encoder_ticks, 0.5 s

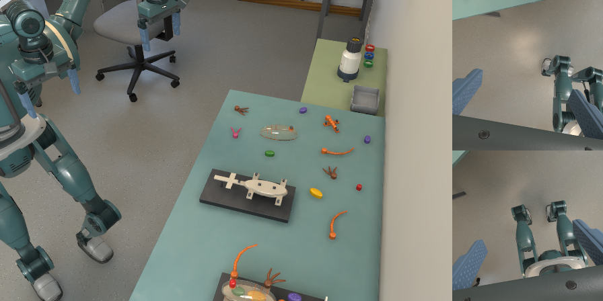R joints 136 6 -95 82 -45 97 -104, 350 41 386, 0 0 -100, 0 -100 0, 110. L joints 16 132 -1 103 134 -96 9, 307 427 365, 0 0 -100, 0 -100 0, 110. Torso joints 367. Base. Camera 1176 -299 1014, -46 54 -71, 76 65 1
3594,2121,970,2981,1538,3150,870,110,2231,3548,2037,3222,3567,951,2153,110,367,0,0,2048

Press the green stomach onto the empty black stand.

3594,2119,969,2978,1538,3152,869,110,2228,3548,2038,3219,3567,951,2152,110,367,10,15,2048
